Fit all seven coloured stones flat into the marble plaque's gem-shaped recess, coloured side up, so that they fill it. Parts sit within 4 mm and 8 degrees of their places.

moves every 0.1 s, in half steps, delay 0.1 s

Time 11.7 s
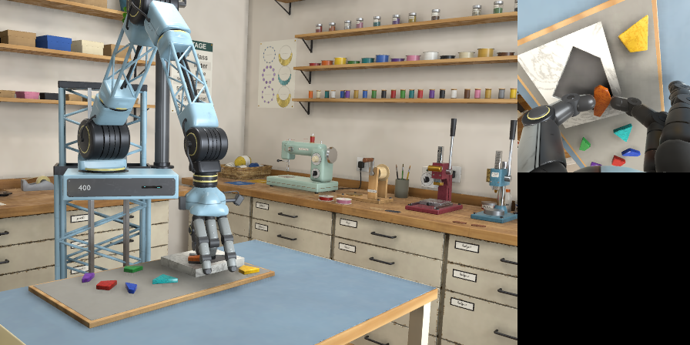C506 R468589563500600501541501409022t500475658i530613666m500520660r470613666e426430616

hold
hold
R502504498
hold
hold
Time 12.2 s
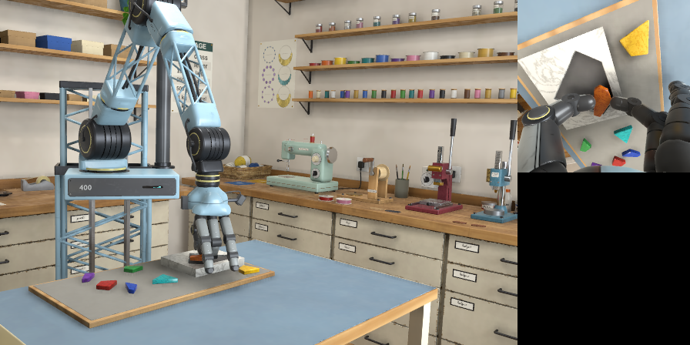C506 R469589564500600500542500409022t500475658i530613666m500520660r470613666e427430616

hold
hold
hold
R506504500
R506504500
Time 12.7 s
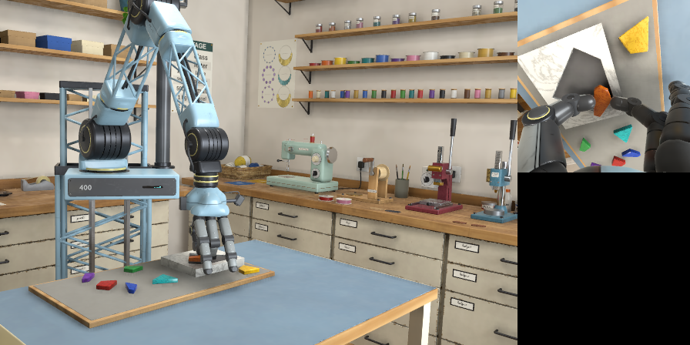C506 R468589563500600501541500409022t500475658i530613666m500520660r470613666e426430616

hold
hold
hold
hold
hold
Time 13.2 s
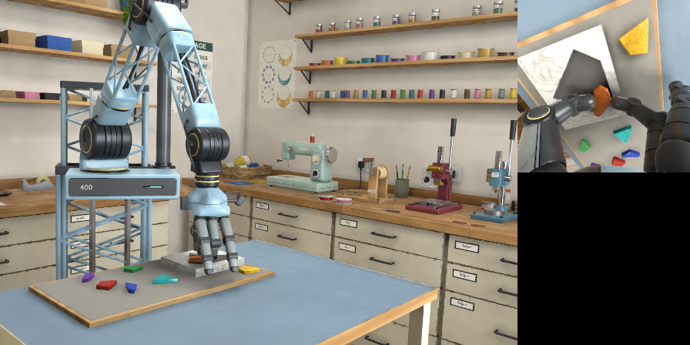C506 R469589563500600501541500409022t500475658i530613666m500520660r470613666e426430616

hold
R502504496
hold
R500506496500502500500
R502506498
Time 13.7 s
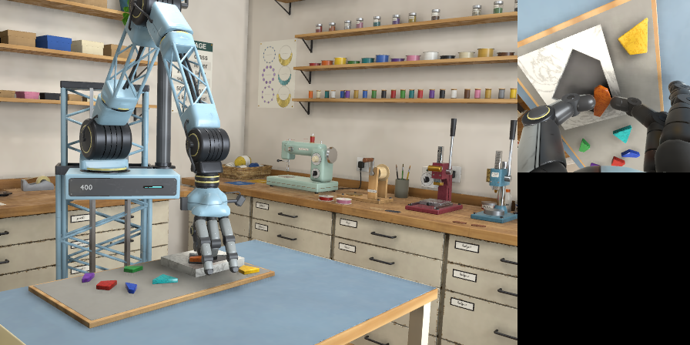C506 R469589563500600501542500409022t500475658i530613666m500520660r470613666e426431615

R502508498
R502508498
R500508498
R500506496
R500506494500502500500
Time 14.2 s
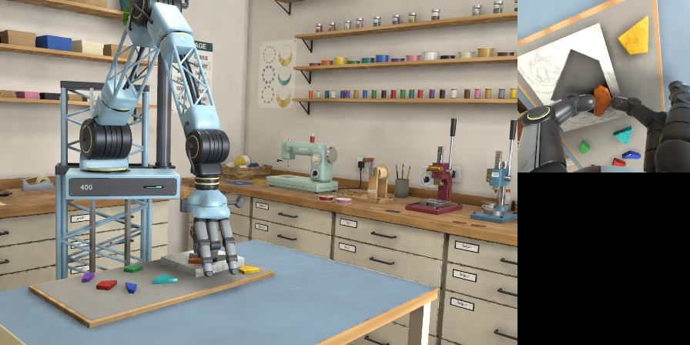C506 R469591563500600500541500409022t500475658i530613666m500520660r470613666e427431615

R499506492i500499501m500498499r500499501
Rt500501500i500499500m500499500r500499500
Rt500499500i500500499m500501500r500500499
R502504498i500501499r500501499
Rt500498500m500502500
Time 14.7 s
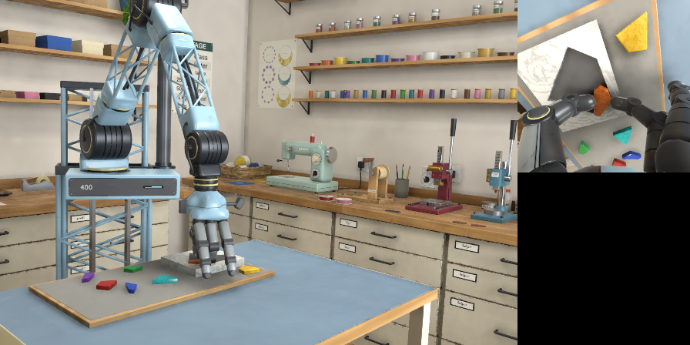C506 R468591562500600500540500408022t500474658i530611667m500520660r470611667e427432614

Rt500497500i500505497m500505500r500505497
Rt500498500i500507495r500507495
Rt500499500i500508494r500508494
Ri500508494r500508494
hold
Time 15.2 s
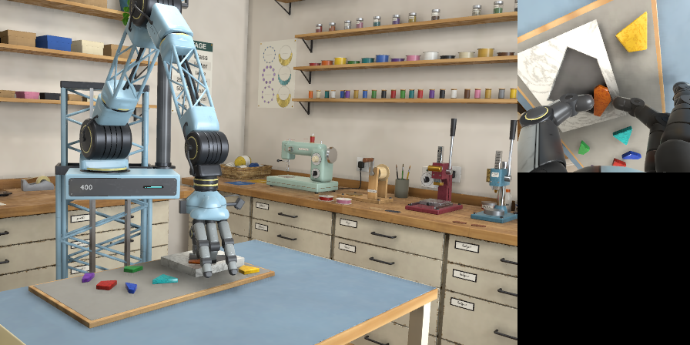C506 R468591562500600500540500408030t500472658i530619662m500525660r470619662e427432614

hold
Ri500501499r500501499
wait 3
Ri500502498r500502498
R500504498
hold
hold
Ri500503497r500503497
hold
R502502498
R502498498
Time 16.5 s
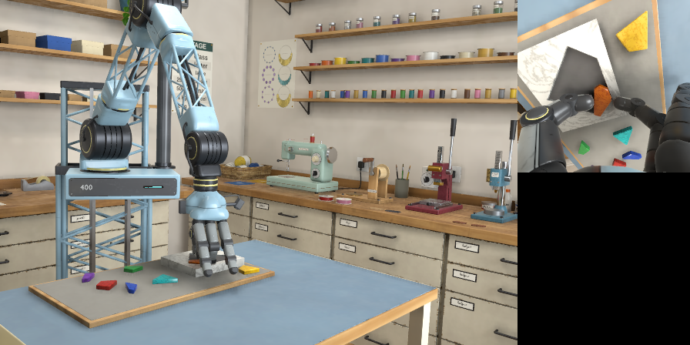C506 R468591562500600500540500408030t500472658i530623659m500526660r470623659e427432614

R500492498
R500486498
R500480496500502500500t500502500i500502498m500498500r500502498
R495472484500512500500t500502499m500497499
R488468473500524500500t500505498i500499500m500492497r500499500
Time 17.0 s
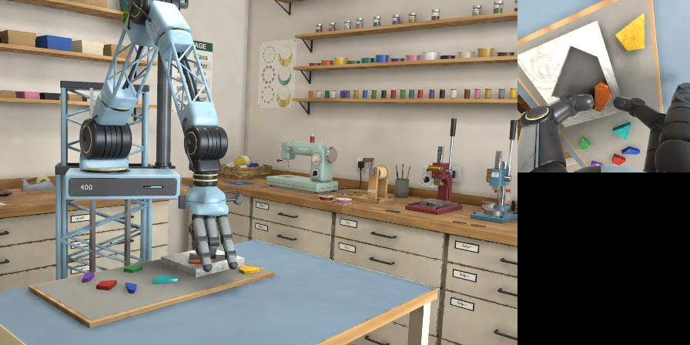C506 R468588562500600500539500408030t500472658i530622659m500525660r470622659e425430616

R479478457500536500500t500501499i500503497m500498499r500503497
R474490442500548500500t500500501i500505496m500501501r500505496
R467500428502560502500t500499501i500503497r500503497
R460504421502568500500i500505496r500505496
R458504419500570500500r500502498
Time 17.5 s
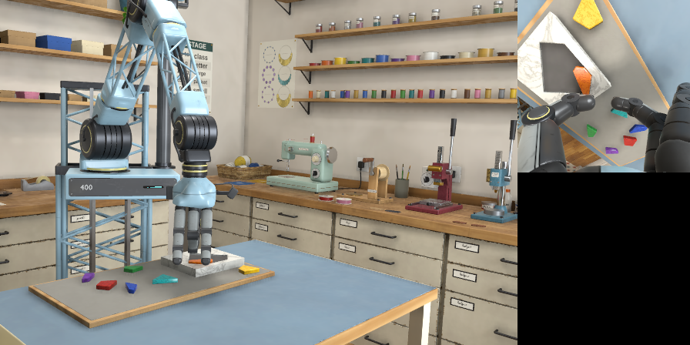C506 R462582549500600500502500400025t500474658i530623659m500523660r470623659e424430615

R458504417498572500500
R458504417500572500500
R458504419500570500500
R461504423498568502500
R465504426498564502500
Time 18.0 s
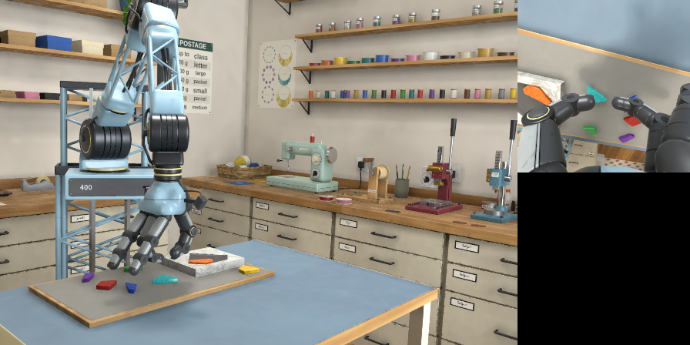C506 R450582528501600501439501421026t500474658i530625657m500523660r470624657e427437607

R474508438498554500500
R479514451498542500500
R488524469498530500500
R495534482500518502500
R504530494498508502500
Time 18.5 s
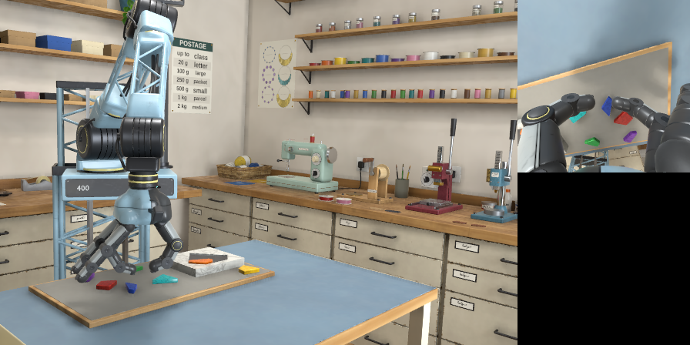C506 R441585512501600500410501457026t500474658i530625657m500523660r470625657e431445601

R508520503
R508512505498500500500
R504510500
hold
hold
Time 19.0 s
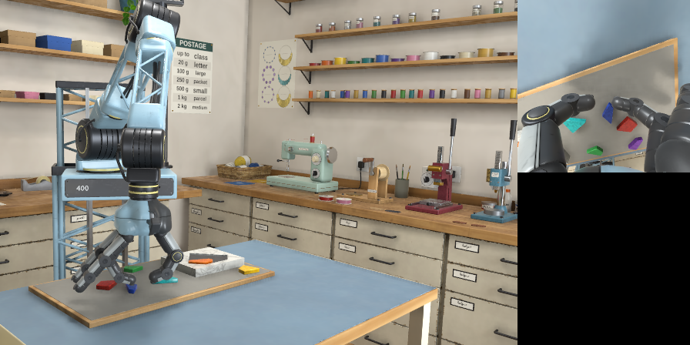C506 R442589512500600500408500460026t500474658i530625657m500523660r470625657e433447600

R498506494
hold
hold
hold
R493490515
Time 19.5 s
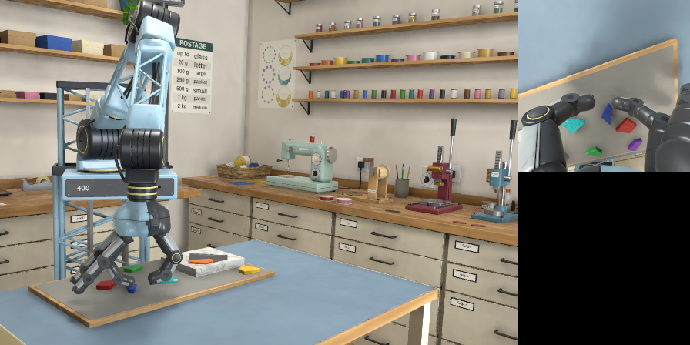C506 R441590511500600500408500460026t500474658i530625657m500523660r470625657e432448599

R484478531
R475480546
R473496550
R475508540
R480510525
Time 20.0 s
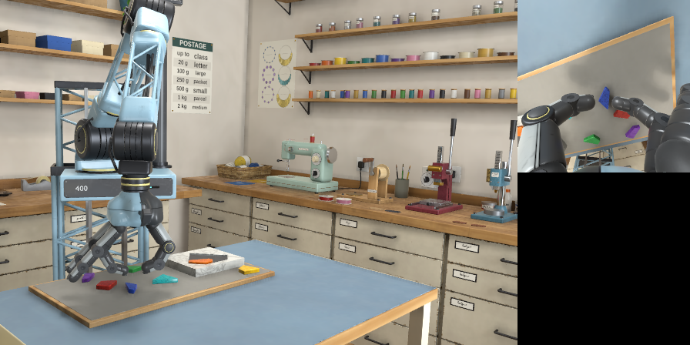C506 R435587519501600499408500460026t500474658i530625657m500523660r470625657e429440605

R489516509
R496522498
R500520496
R500512496
hold
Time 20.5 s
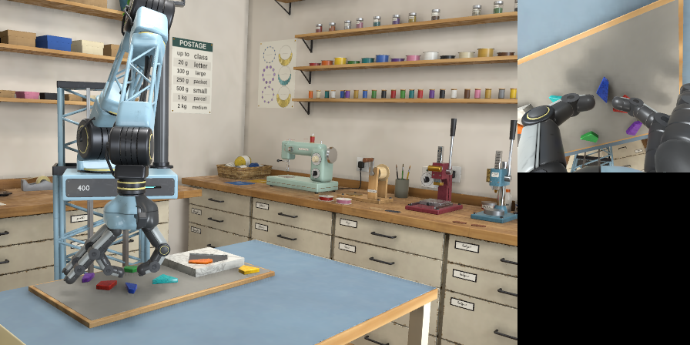C506 R433589523500600500408500460026t500474658i530625657m500523660r470625657e428440604

hold
hold
hold
hold
hold
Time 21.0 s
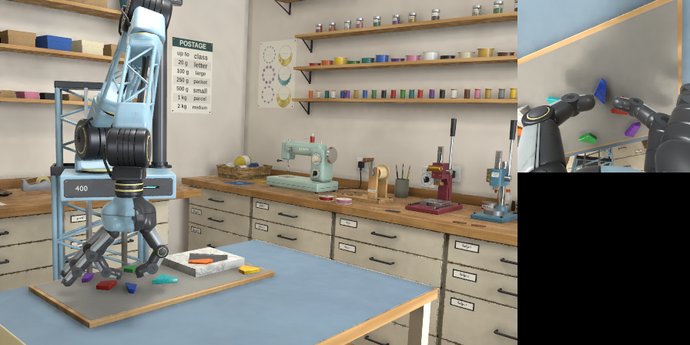C506 R432590522501600500408501460026t500474658i530625657m500523660r470625657e428440605

R508502503
R506502504
R506502502
R504502500
hold
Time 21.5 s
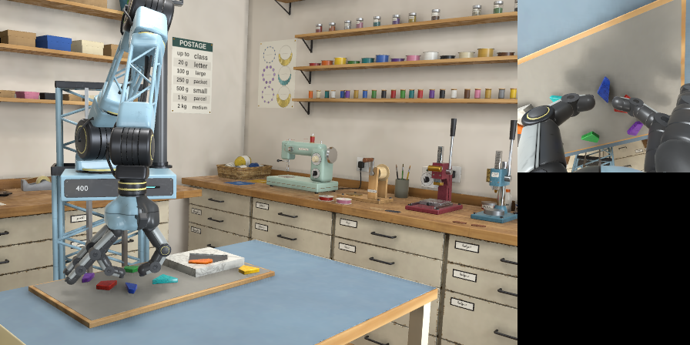C506 R433590524500600500408500460026t500474658i530625657m500523660r470625657e428439605

hold
R504514500
R506524502
R506526502
R506522502
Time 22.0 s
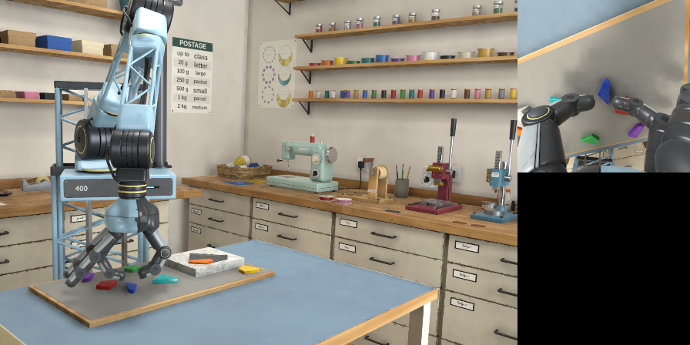C506 R433592524500600500408500460026t500474658i530625657m500523660r470625657e429440605

R504514502
R502508500
hold
Rt500502500m500498500
Rt500505500m500495500
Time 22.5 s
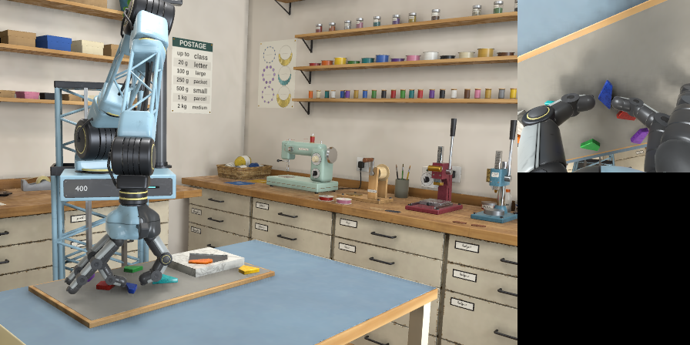C506 R434595524500600500408500460026t500474658i530625657m500523660r470625657e430442603

R502504500t500505500m500495500
Rt500504500m500495500
Rt500503500m500495500
Rt500503500m500495500
Rt500499500m500499500
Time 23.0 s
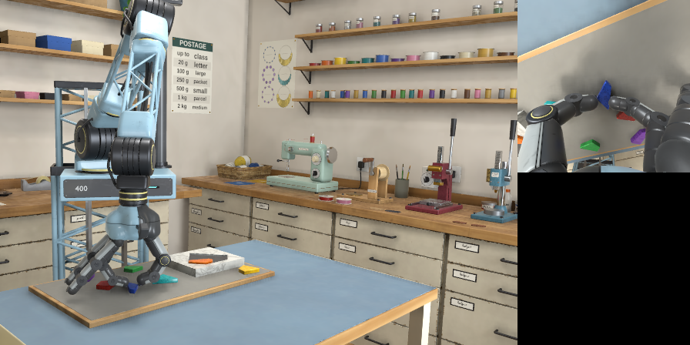C506 R434595524500600500408500460015t500479658i530625657m500518660r470625657e430442603

R502502500t500500499i500497503m500497498r500497503
Ri500494505r500493506
Rt500502499m500496498
Rt500503499i500496504
Ri500495504r500496503
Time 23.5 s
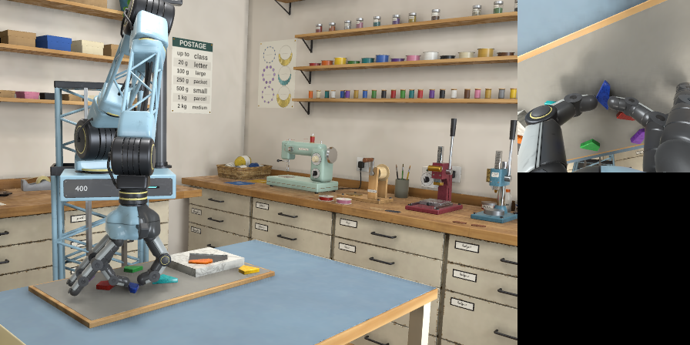C506 R434595524500600500408500460015t500478658i530620661m500516660r470619662e430442603

Ri500495504r500496503
Ri500496503r500496503
Rr500496503
hold
R498504496i500498501
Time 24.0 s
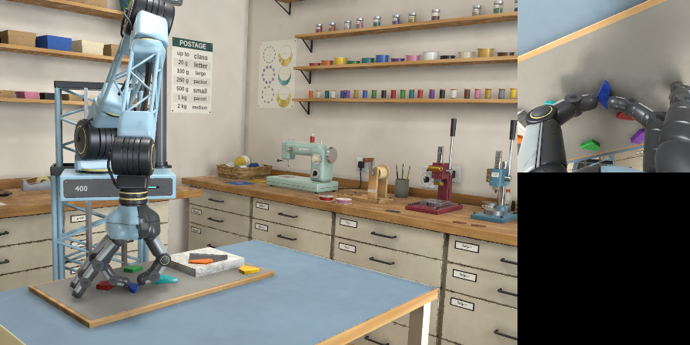C506 R434595524500600500408500460015t500478658i530614666m500516660r470613666e430442603

hold
hold
hold
R502496500
R502488500
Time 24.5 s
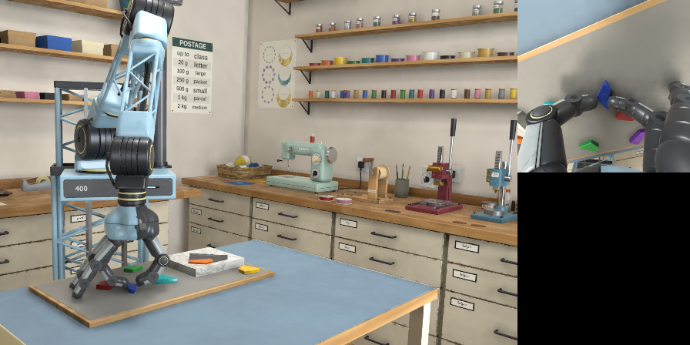C506 R433595523500600500408500460014t500479658i530612667m500516660r470612667e429442603

R502476500
R504468502500498500500
R511464509500488500500
R519464519500476502500
R530468530500462502500
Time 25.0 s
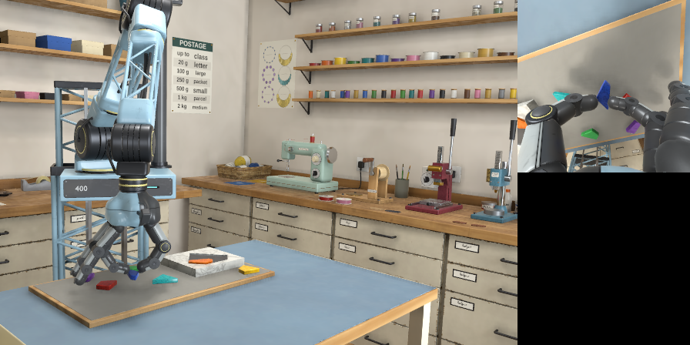C506 R434587525501600500411500455014t500479658i530612667m500516660r470612667e428438607

R541476539500450500500
R547488549502438500500
R554498554502430502500
R556504556502426502500
R554504556502428500500
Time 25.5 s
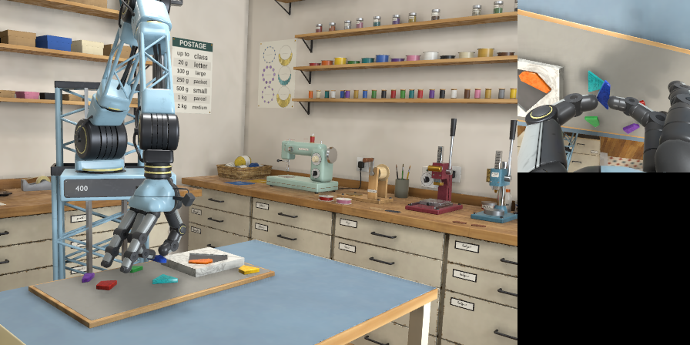C506 R446582537500600500448500415015t500478658i530612667m500517661r470612667e425431614

R552504553500432498500
R549506549500434500500
R545504543502438500500
R541504541502442500500
R537504538502446500500
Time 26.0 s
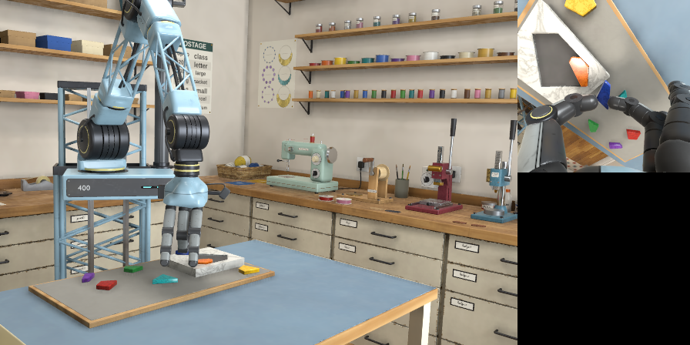C506 R459582552500600500508500400015t500478658i530612667m500517661r470612667e423428617

R534506532502450500500
R530506528502454498500
R528504526502458498500e496484522
R530502528502462500500e500484524
R532504530500464500500e495486520
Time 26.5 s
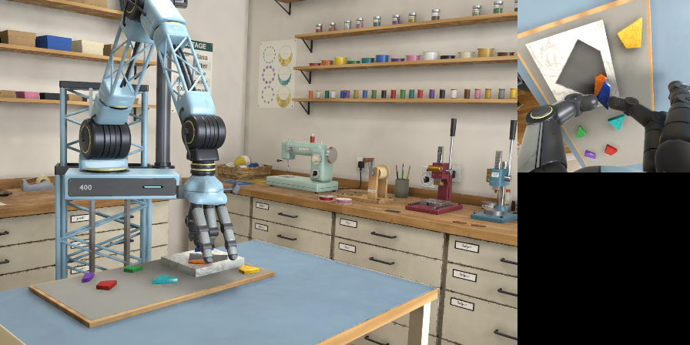C506 R467582561501600500550500414015t500478658i530612667m500517661r470612667e422427618

R528504526500468500500
R526502524500472500500
R521502519500476500500
R517504515500478500500
R511504507500482500500
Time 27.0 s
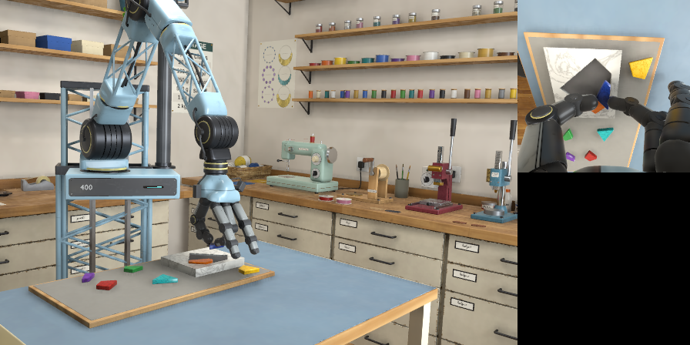C506 R474582568500600500572500431015t500478658i530612667m500517661r470612667e423426619

R508506503500488500500
R510516505502492500500
R508524505500494500500
R506526500500496500500
R502522498
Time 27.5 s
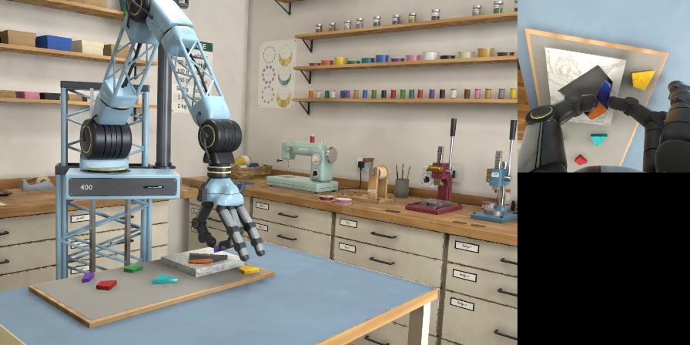C506 R476585570500600500579500438015t500478658i530612667m500517661r470612667e423428618

R500516498
R500510498
R502506498
hold
hold
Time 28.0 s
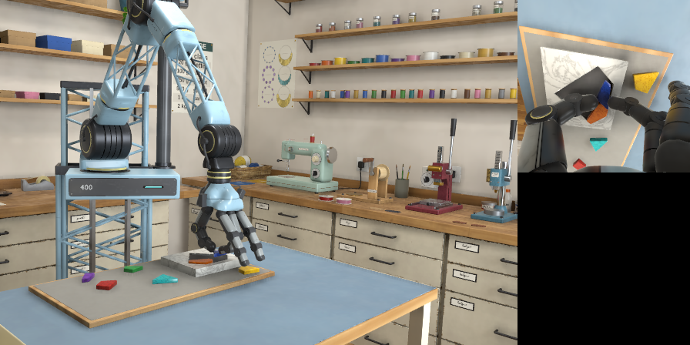C506 R475587570500600500579500439015t500478658i530612667m500517661r470612667e425429616

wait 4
R500504496
hold
hold
hold
R502504498
R502506498
R502508498
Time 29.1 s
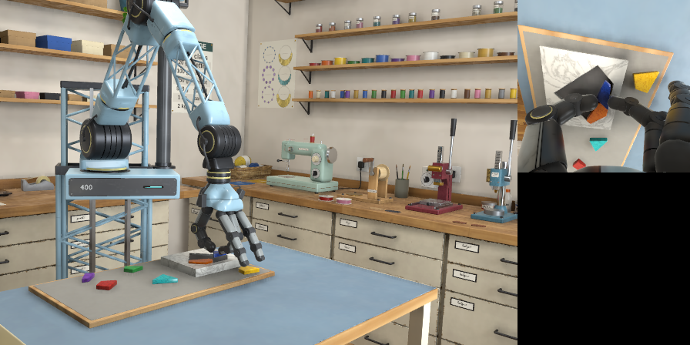C506 R475588570500600500579500439015t500478658i530612667m500517661r470612667e425429616

R502510498
R502510498
R502510498
R502510498
R502512498
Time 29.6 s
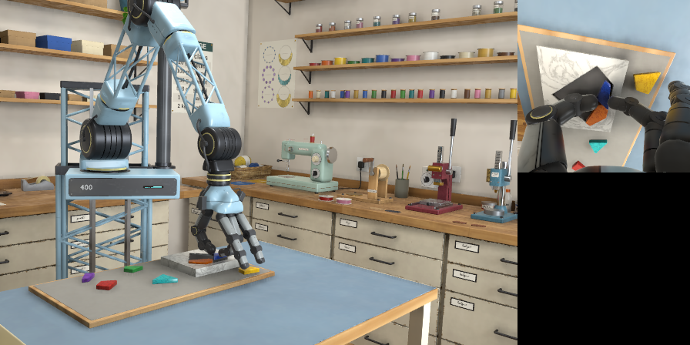C506 R475589570500600500579500439015t500478658i530612667m500517661r470612667e425430615

R502510496500504500500
R502508494500510500500
R501506492500512500500
R504506494500512500500t500502499i500499500m500498499
R504506496500508500500t500501500i500499500m500499500
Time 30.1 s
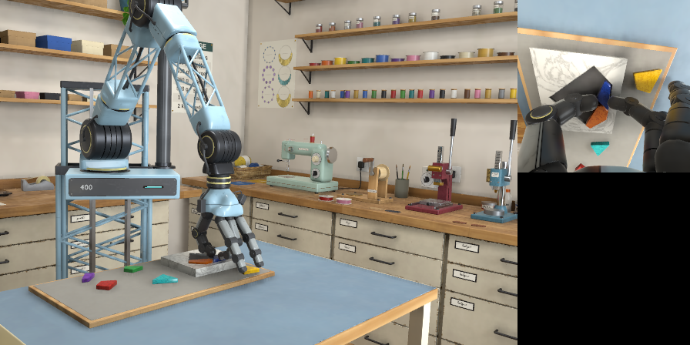C506 R475591569500600500575500434015t500478658i530612667m500517661r470612667e427431615

Rt500499500i500501500m500501500
Ri500501500
Rt500499500m500502500
Rt500498500m500502500
Rt500497500i500501499m500504500r500502499
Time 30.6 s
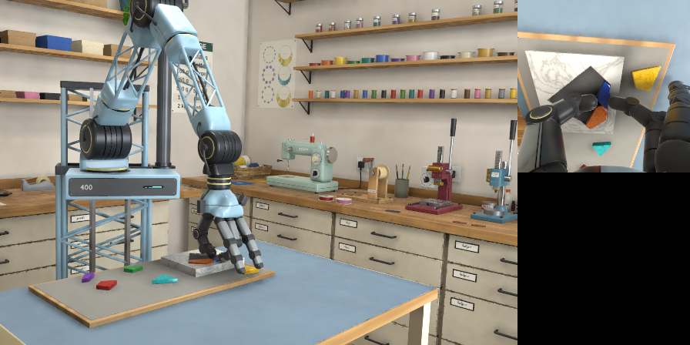C506 R476591568500600500573500431017t500477659i530612667m500518661r470612667e427431615

Rt500498500i500507495m500504500r500507495
Rt500499499i500509493r500509493
Rt500500499i500509493
Ri500506495r500505495
Ri500504496r500504496
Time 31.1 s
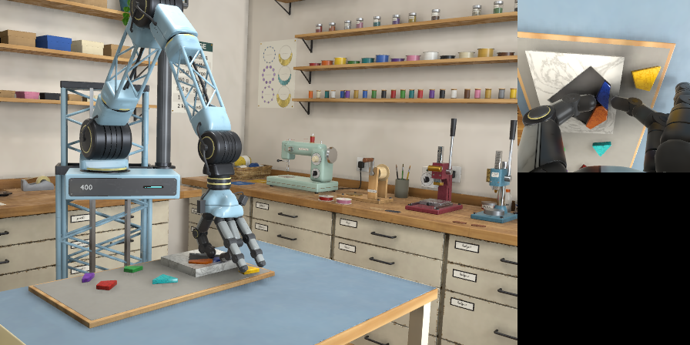C506 R476591568500600500573500431023t500476658i530621660m500522661r470621660e427431615

Rr500504496
Rr500503497
hold
R500502498r500503497
R500498498i500501500r500503497
R502492498r500506495
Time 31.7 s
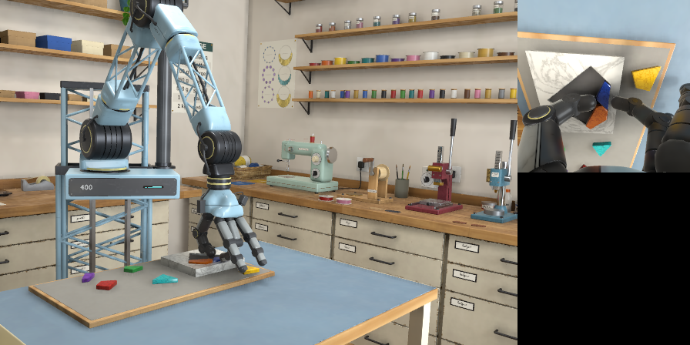C506 R476591568500600500573500431023t500476658i530624657m500522661r470619662e427431615

R502486498
R500480498500502502500t500499500m500501499r500507493
R487474493500512502500r500503497
R475470488500526500500r500502498
R457478481502542500500r500504496
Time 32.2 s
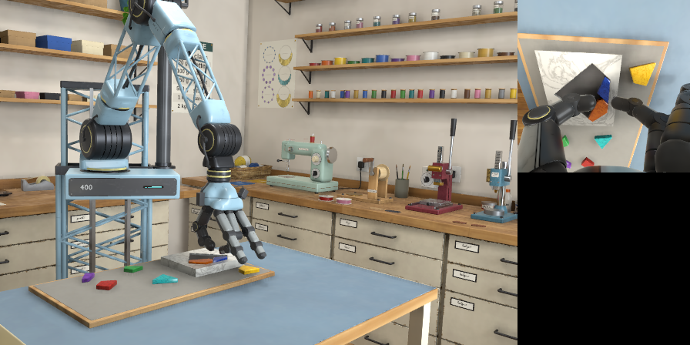C506 R475586568500600500570500429024t500475657i530625657m500522660r470622659e425429618

R444492476502556500500
R432500469500568500500r500504496
R419502465500578500500r500503497
R413502464500582500500
R415504464500582500500
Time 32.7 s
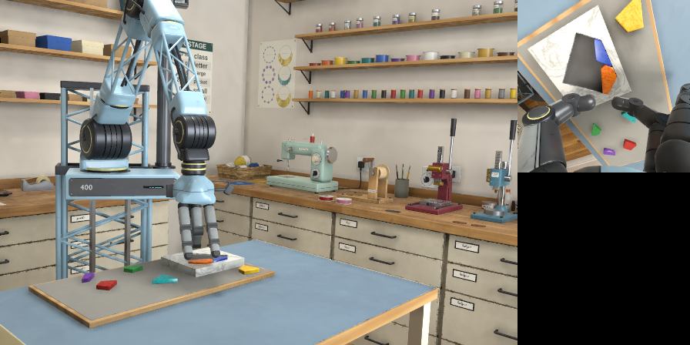C506 R458582562501600500522500402024t500475657i530625657m500523660r470622659e420425620

R415504464500582502500r500503497
R415504464500582502500
R415504466500582500500
R415504466500582500500
R415504464500582502500r500503497
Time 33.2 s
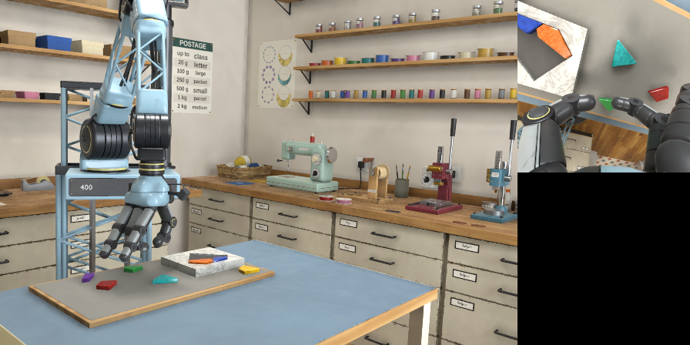C506 R435582552501600500447500415024t500475657i530625657m500523660r470621660e418424619

R417504464500580502500
R419504465500576502500
R426504469500572500500r500503497
R440506474500562500500
R455512481500550502500r500503497
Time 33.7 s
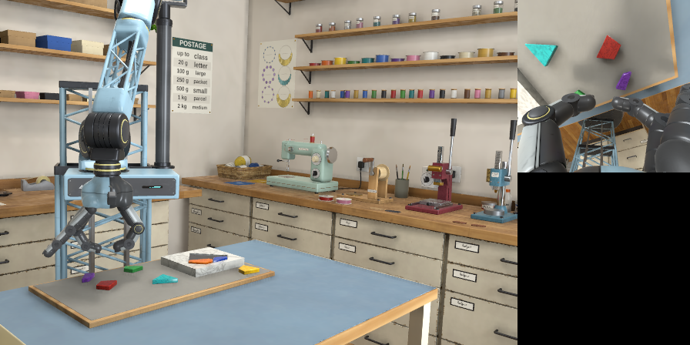C506 R412582543501600500403501474024t500475657i530625657m500523660r470619662e417426615

R469522490498534502500r500503497
R484530497498522502500r500503497
R498528502r500503497
R508520505
R508514503500500502500r500505496
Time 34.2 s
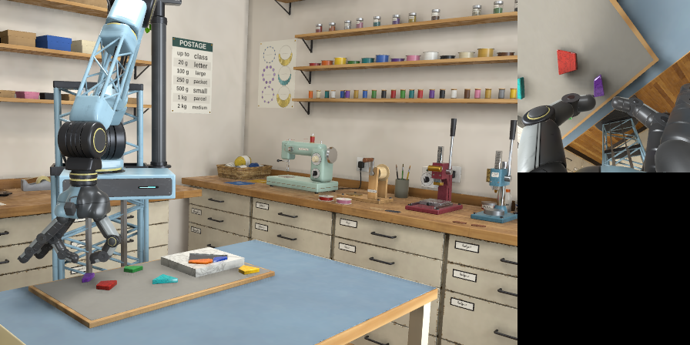C506 R403588539501600500400501504024t500475657i530625657m500523660r470616664e419429612

R502510498
hold
Rr500505496
Rr500504496
hold
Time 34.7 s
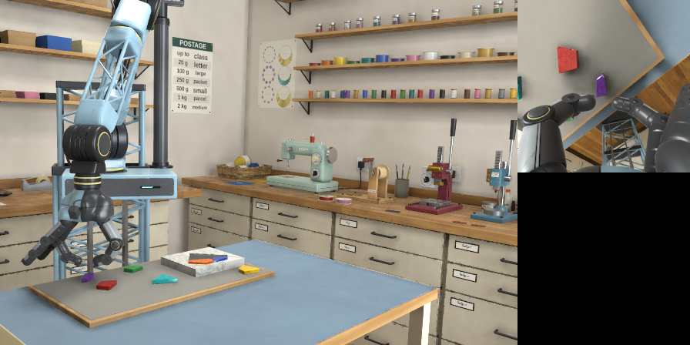C506 R404590540500600500400500504024t500475657i530625657m500523660r470621660e419430610

R502506498r500504496
R506514502
R508522503
R508524503
R504520502
